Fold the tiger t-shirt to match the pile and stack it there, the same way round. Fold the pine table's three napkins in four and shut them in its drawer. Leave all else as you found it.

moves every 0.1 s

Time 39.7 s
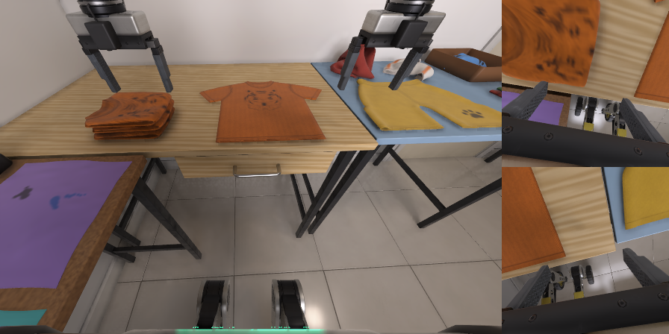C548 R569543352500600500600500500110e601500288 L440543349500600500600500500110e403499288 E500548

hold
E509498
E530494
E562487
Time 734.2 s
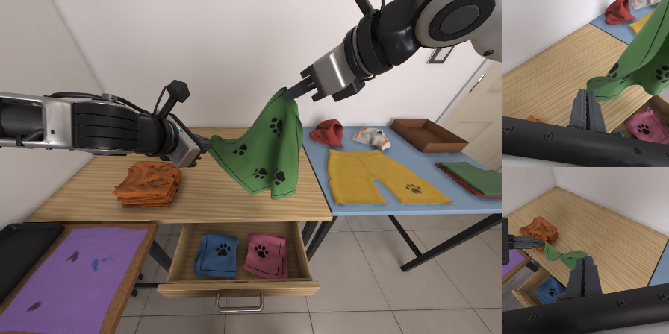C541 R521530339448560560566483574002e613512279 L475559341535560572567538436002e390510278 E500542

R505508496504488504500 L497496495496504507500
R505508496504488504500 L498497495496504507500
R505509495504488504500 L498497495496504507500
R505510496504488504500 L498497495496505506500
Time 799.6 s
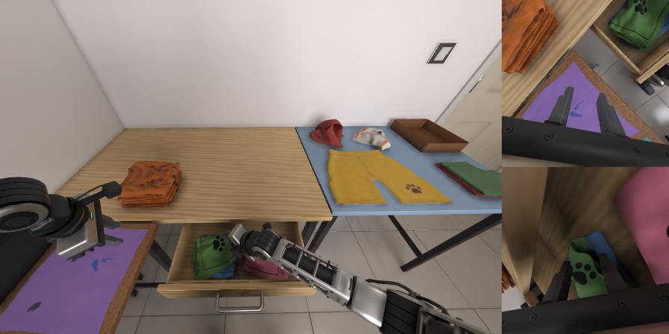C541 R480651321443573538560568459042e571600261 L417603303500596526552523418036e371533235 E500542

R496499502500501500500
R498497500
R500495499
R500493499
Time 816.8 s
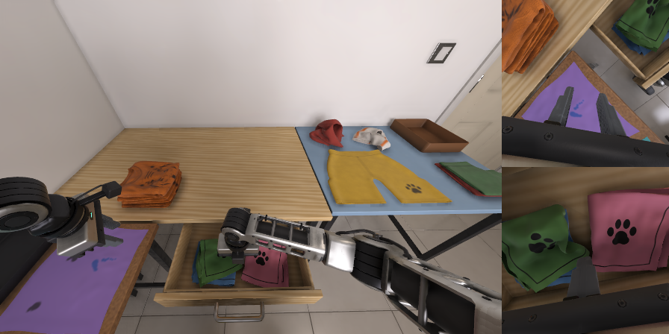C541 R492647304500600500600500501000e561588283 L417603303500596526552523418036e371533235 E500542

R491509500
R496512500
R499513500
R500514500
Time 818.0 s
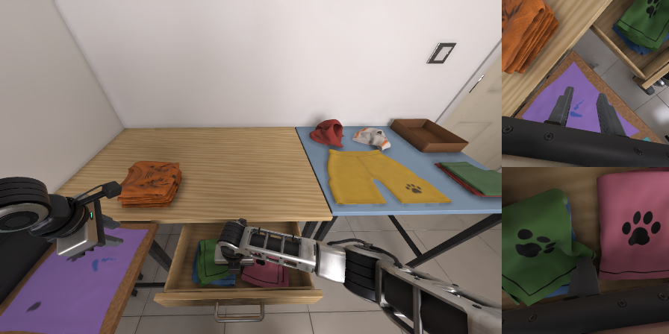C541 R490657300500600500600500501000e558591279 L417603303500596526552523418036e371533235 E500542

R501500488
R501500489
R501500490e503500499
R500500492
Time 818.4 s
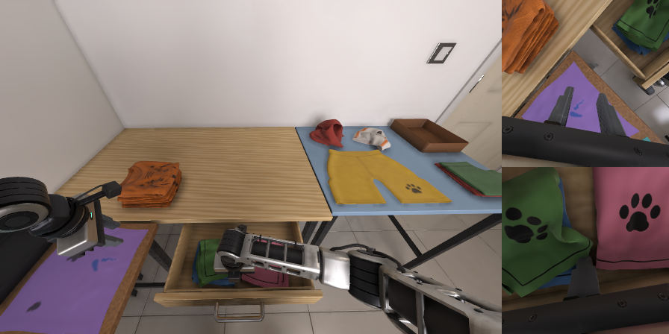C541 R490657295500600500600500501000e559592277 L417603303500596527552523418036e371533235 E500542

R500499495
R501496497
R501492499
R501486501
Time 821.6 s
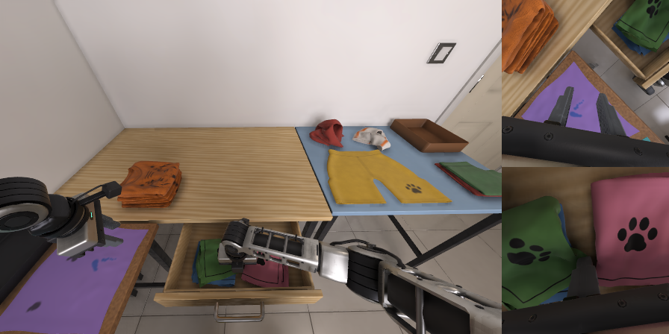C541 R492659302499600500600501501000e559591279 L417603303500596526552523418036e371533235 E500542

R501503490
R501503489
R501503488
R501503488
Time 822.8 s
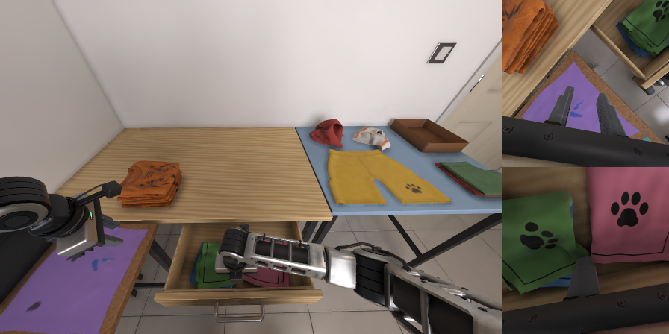C541 R492652295500600500600500501000e562592278 L417602303500596527552523418036e371533235 E500542

R501478502
R502478503
R503476504
R503474505
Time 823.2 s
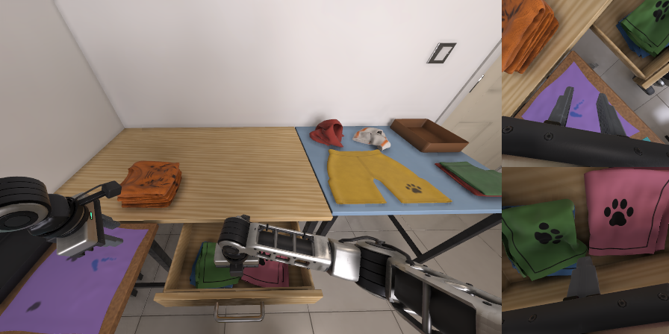C541 R493641296500600500600500501000e563590280 L417603303500596527552523418036e371533235 E500542

R503475505
R502485504
R500495501
hold
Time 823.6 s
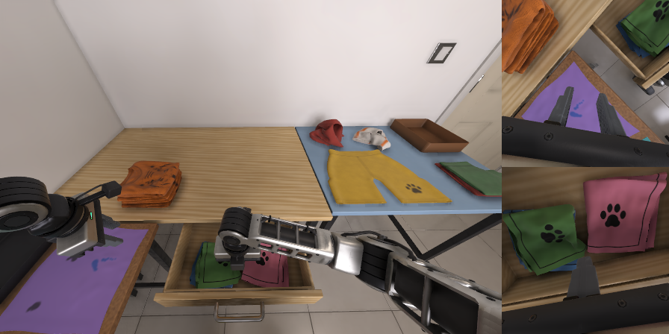C541 R493636297500600500600500501000e564588282 L417603303500596526552523418036e371533235 E500542

hold
R493505511e493495506
R487510522
R486512524
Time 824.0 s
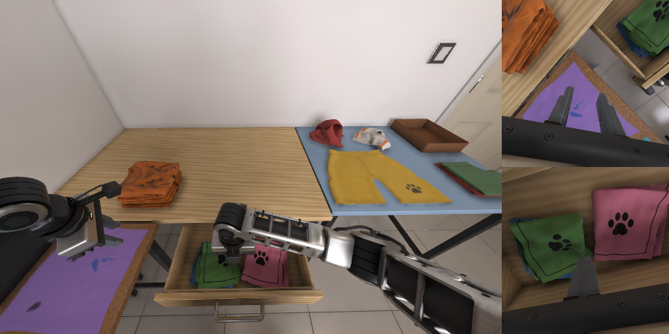C541 R490639303500600500600500501000e560587284 L417603303500596526552523418036e371533235 E500542

R488512520
R491512515
R494513510
R497514505
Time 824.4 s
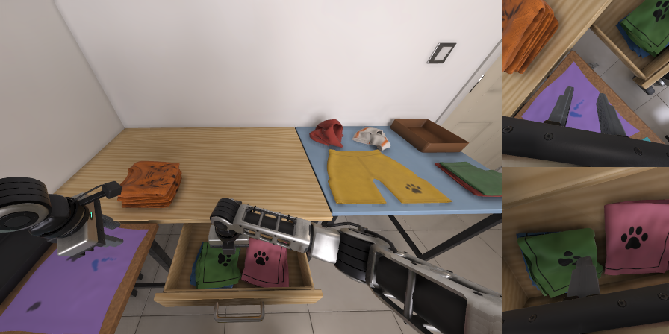C541 R486644309500600499600500501000e554586285 L417603303500596526552523418036e371533235 E500542

R499515502
R500515501
R500516500
R500515500
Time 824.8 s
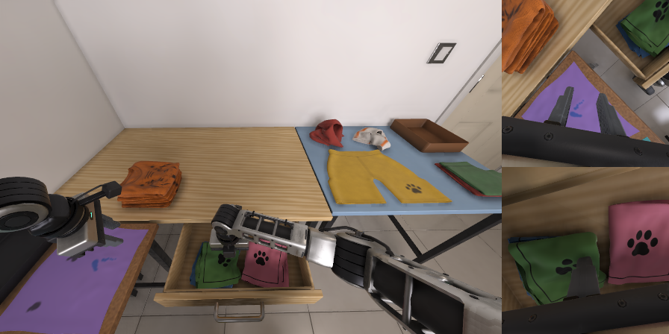C541 R486651309500600500600500501000e553587284 L417603303500596526552523418036e371533235 E500542

R500514501
R500513501
R500511501
R500507503
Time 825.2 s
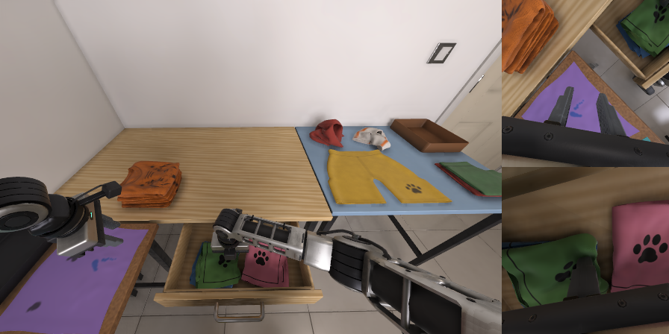C541 R486656310500600500600500501000e552588282 L417603303500596527552523418036e371533235 E500542

R500502505
R500500505
R500499505
R500493503
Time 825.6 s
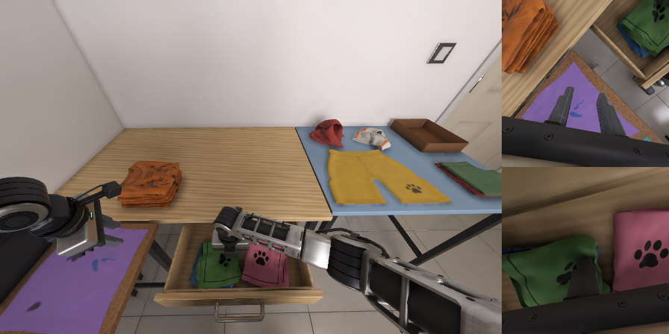C541 R486656312500600500600500501000e551588283 L417603303500596527552523418036e371533235 E500542

R500487501
R500480500
R500476500
R502475498e508494507
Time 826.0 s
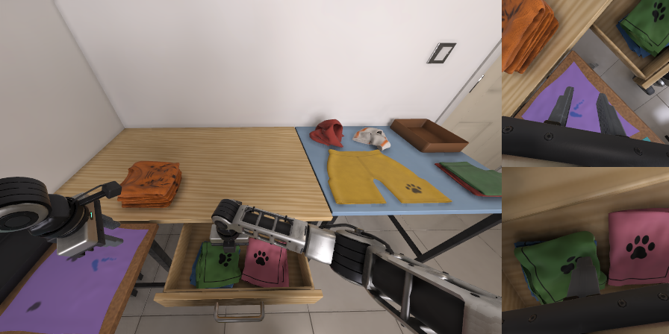C541 R486647312500600500600500501000e552586284 L417603303500596527552523418036e371533235 E500542

R504476494e510495506
R506476489
R508476485
R511476482
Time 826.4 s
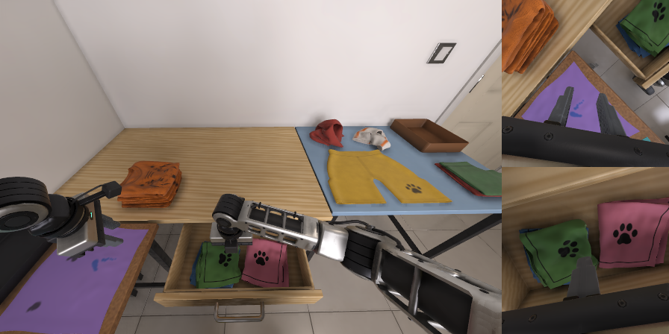C541 R489636307500600500600500501000e558585286 L417603303500596526552523418036e371533235 E500542

R512477480
R508485487
hold
hold
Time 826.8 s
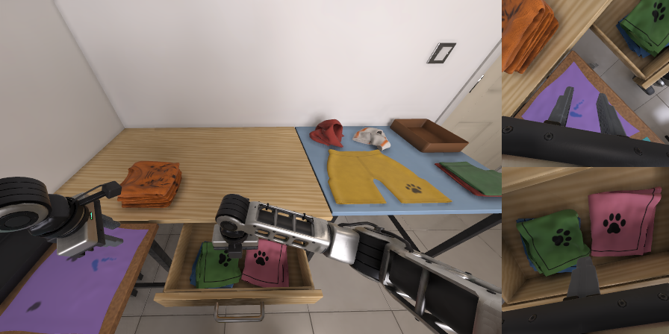C541 R492631302500600500600500501000e562586285 L417603303500596526552523418036e371533235 E500542

hold
R501497493500493500510
R503494487500486500508
R504493485500484500500
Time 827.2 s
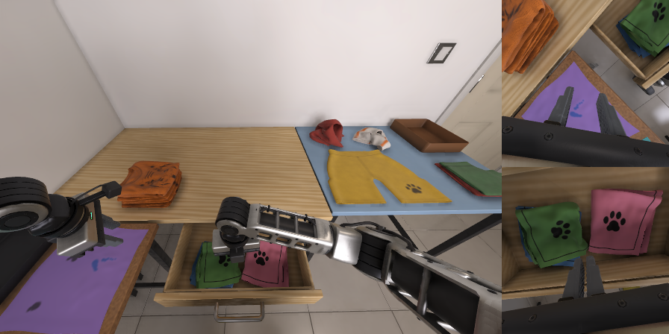C541 R493629299500600500599500515006e563585286 L417603303500596527552523418036e371533235 E500542

R504494485500484500503
R503495485500484499500
R503496486500484499505
R503497486500484500500
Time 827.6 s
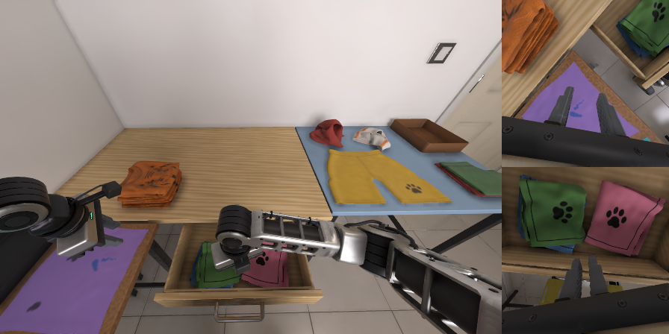C541 R494627292500600500592500538012e565584286 L417603303500596526552523418036e371533235 E500542

R503498486500484500500e505495504
R503498487500484500500
R502498487500484500505
R502498487500484500500
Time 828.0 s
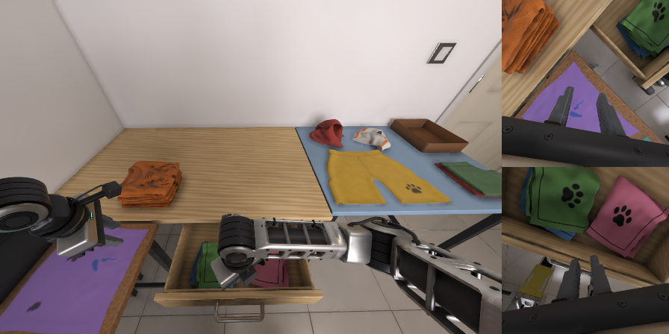C541 R495627286500600501580500560017e566583288 L417603303500596526552523418036e371533235 E500542

R502499487501484499503
R502499488501484499500
R501499489500484500500
R501500489500484500500
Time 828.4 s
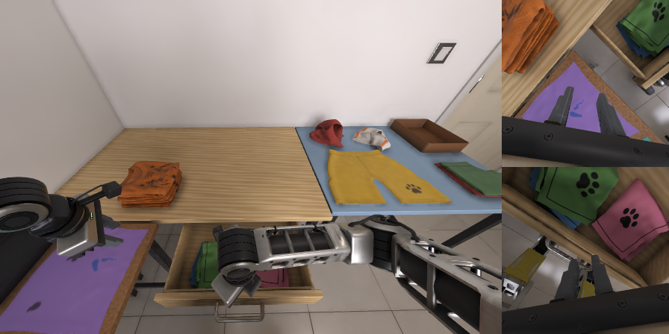C541 R496626281500600502563498577020e567582289 L417603303500596526552523418036e371533235 E500542

R501501488500484500503
R501502489500485500500
R501503489500485500500
R501504490500485499500
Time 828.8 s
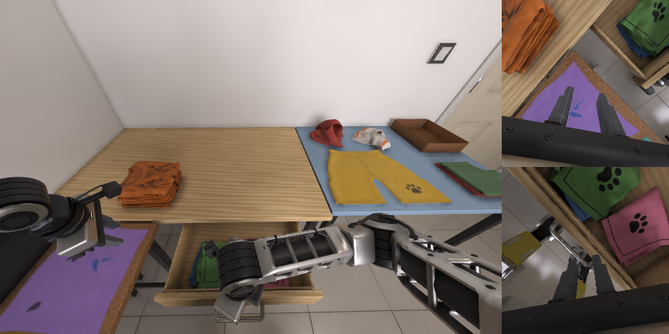C541 R496627276500600502543498590023e567581289 L417603303500596526552523418036e371533235 E500542

R501505490500485499504
R501506490500485500500
R501506490500484500500
R501507490500484500500
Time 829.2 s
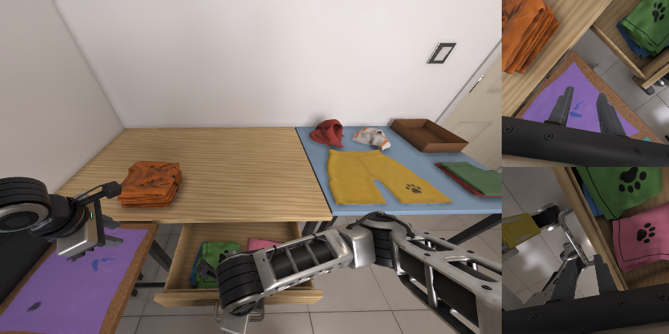C541 R497630272500600503521497598027e566580290 L417603303500596527552523418036e371533235 E500542

R501508491500485500503
R501508492501485500500
R501508492501486500500
R500505495500491500500
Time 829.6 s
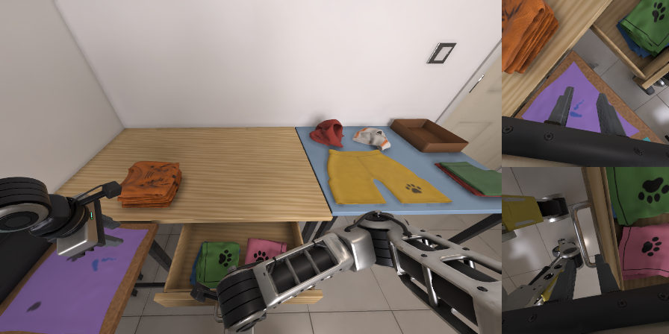C541 R497633268500600503500497600030e566580290 L417603303500596527552523418036e371533235 E500542

hold
hold
hold
R500502500 L500502500
R500509500e500507502 L500508500e500509499
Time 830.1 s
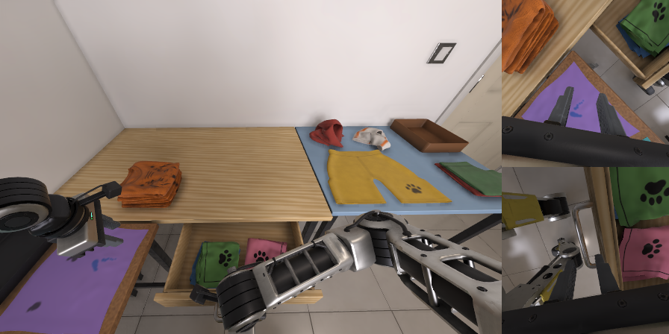C541 R497634268500600503498497600030e565580291 L417603303500596527552523418036e371533236 E500542

R500517500e500516502 L500517500e500518499
R500523500e500521501 L500523500e500522499
R500525500e500522499 L500526500e500521501
R500524500e501522499 L500524500e500521501
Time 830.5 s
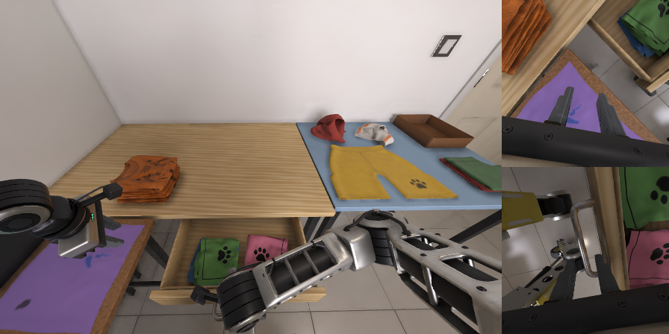C541 R497635268500600503499497600030e565579291 L417604303500596527552523418036e371533236 E500542

R500521500e500521499 L500521500e500521500
R500516500e500519501 L500515500e500520498
Re499512502 L500507500e500514497
R500501500
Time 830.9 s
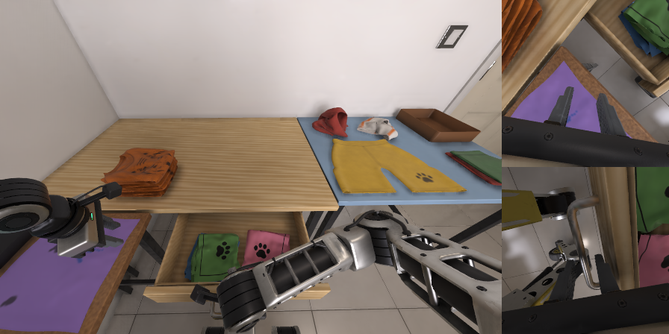C541 R497633268500600503499497600030e565579291 L417603303500596526552523418036e371533235 E500542

L500500500
hold
hold
R500508500
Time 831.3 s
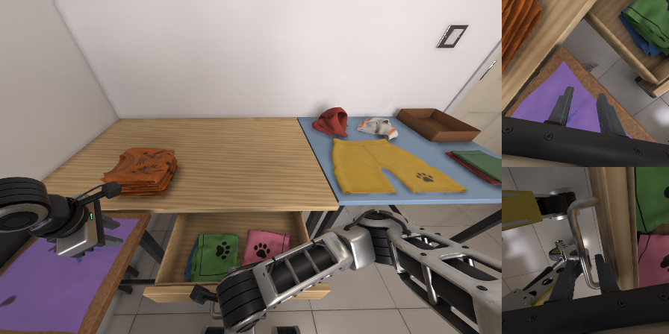C541 R497633268500600503499497600030e565579291 L417603303500596527552523418036e371533235 E500542

R500515500500500500497
R500515500
R500510500
R500505500
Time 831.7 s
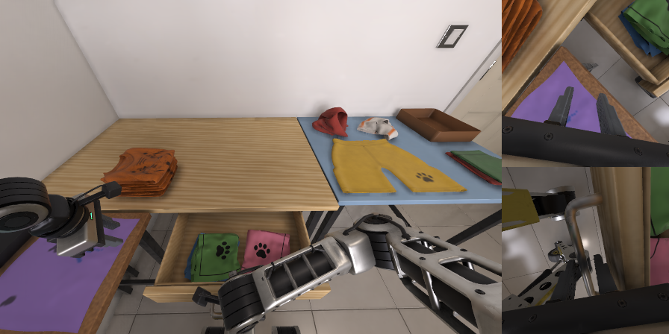C541 R497639268500600503498497600027e566581290 L417603303500596526552523418036e371533235 E500542

hold
hold
R500500500500500500494
hold
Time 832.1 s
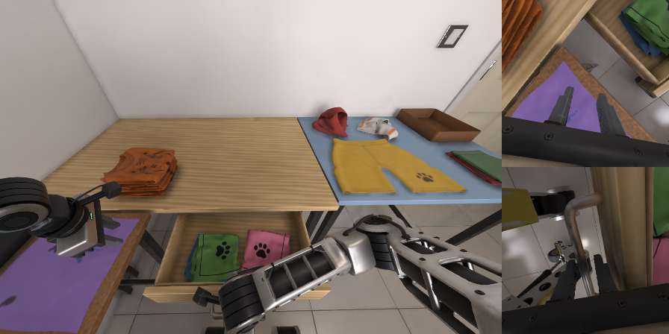C541 R497639268500600503499497600025e566581290 L417603303500596526552523418036e371533235 E500542

hold
hold
R500500500500500500493
hold
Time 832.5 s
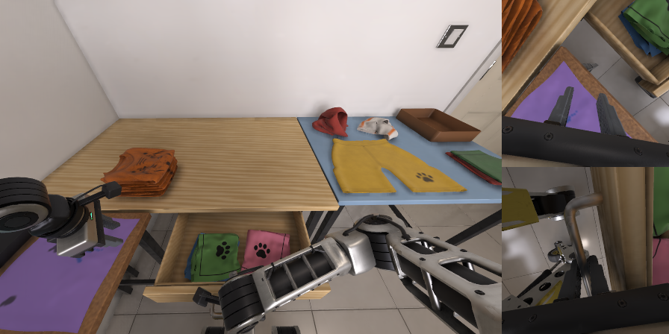C541 R497639268500600503499497600014e566581290 L417603303500596526552523418036e371533235 E500542

R500500500500500500495
hold
R500500500500500500494
hold
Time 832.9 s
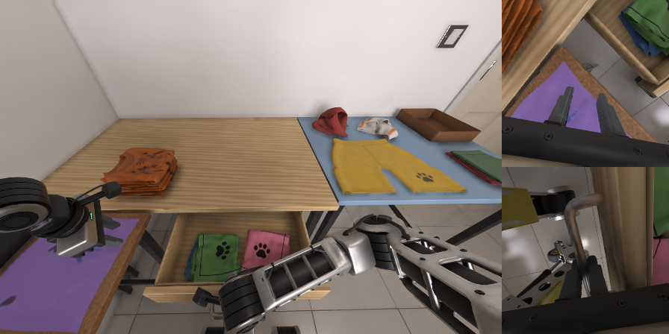C541 R497639268500600503498497600012e566581290 L417603303500596527552523418036e371533235 E500542

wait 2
R500500504501501500500
R500500509503501500500
R499500514504501500500
R499500515504501500500
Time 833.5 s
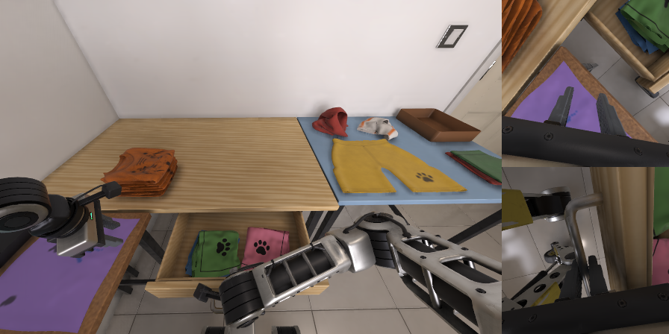C541 R497639272500600506498494600012e566580290 L417603303500596527552523418036e371533235 E500542

R500500515504501500500
R500500515
R500500515503501499500
R500500515504501499500
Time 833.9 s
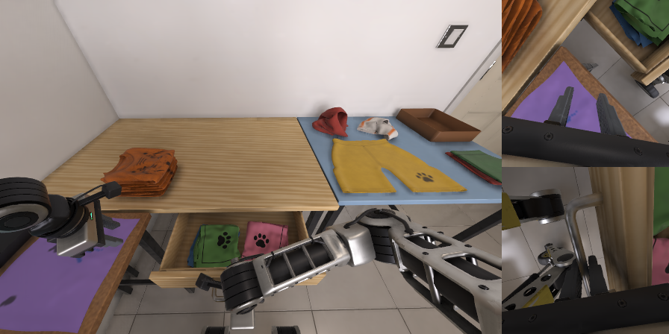C541 R497639277500600510498490600012e566578291 L417603303500596527552523418036e371533235 E500542

R499500516504501500500
R499500516504501500500
R499500517505501500500
R499500518505501500500
